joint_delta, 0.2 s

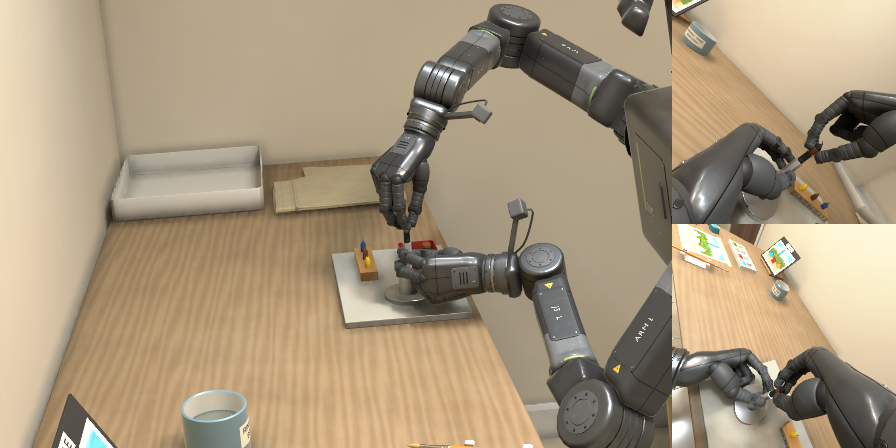R joints 130 51 -111 119 -88 50 -152, 467 -123 141, 0 0 -100, 73 68 0, 4, tips 15 38 124, 24 57 125, 7 56 125, -10 41 56, -22 42 51. L joints 43 13 -74 118 -38 -71 152, 466 -115 82, 55 -83 -9, -83 -55 0, 6, tips 16 -35 124, 25 -56 126, 7 -57 125, -10 -43 56, -22 -42 51. Torso joints 183. Base. Camera 558 1551 741, 1 -94 -34, -100 1 -6

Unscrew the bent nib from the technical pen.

R540471469536402540737505t500497500i500504500m500504500r500500500l500500500 L501499501501501499498494t502479492i497512495m500507497r500500500l501501501 T499 B500500500
